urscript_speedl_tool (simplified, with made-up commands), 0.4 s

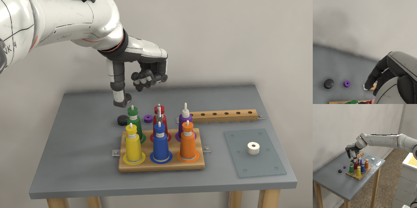R -74 491 770, 2 100 2, 50 -3 86, 18, tips 24 39 155, 25 94 157, 9 62 105, -14 57 94, -30 55 84. Camera 627, -3 55 83, 100 5 0

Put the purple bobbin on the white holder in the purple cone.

speedl(in_tool([0.038, 0.153, 0.071, 0.03, 0.00, 0.45]), a=5)
rq_move(221)
set_thumb([0.000, 0.000, 0.000])
set_index([0.000, 0.000, 0.000])
set_middle([0.000, 0.000, 0.000])
set_ring([0.000, 0.000, 0.000])
set_little([0.000, 0.000, 0.000])
